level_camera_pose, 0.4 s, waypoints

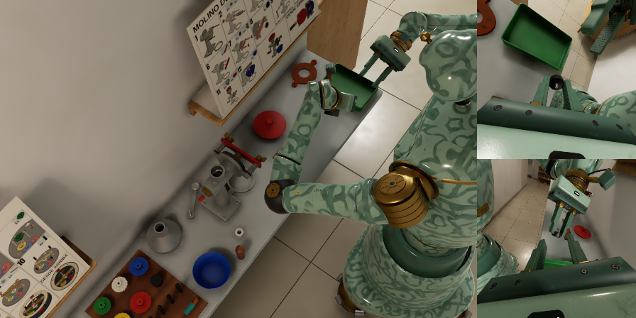R 297 1378 997, -66 30 -68, -72 -49 48, 41. L 228 1419 937, 46 80 38, 85 -27 -45, 26. Base. Camera 2315, -6 88 47, 100 7 0
R574845499434530432428451548041 L557855484546580538585473455026 B500500500

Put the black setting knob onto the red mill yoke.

R571844496426514434446429546041 L557850484561560552577471444000
